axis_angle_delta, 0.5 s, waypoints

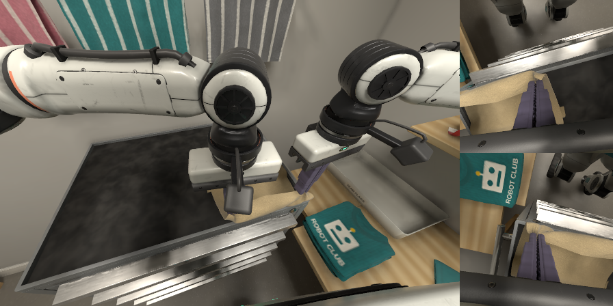R 329 -214 1051, 1 0 -100, -24 97 0, 2. L 302 -38 1052, 1 0 -100, -2 100 0, 2. Base. Head -8 45. Camera 150 -11 1373, 70 -10 -71, -14 -99 0

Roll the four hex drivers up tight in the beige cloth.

right position: -0.1 0.0 -4.7; rotation: 0.31 0.95 0.09 0.5; gripper: 0.3
left position: -0.1 0.0 -4.7; rotation: 0.10 0.74 0.66 0.5; gripper: 0.3
base: 0.0 0.0 0.0
head: 0.0 -0.2
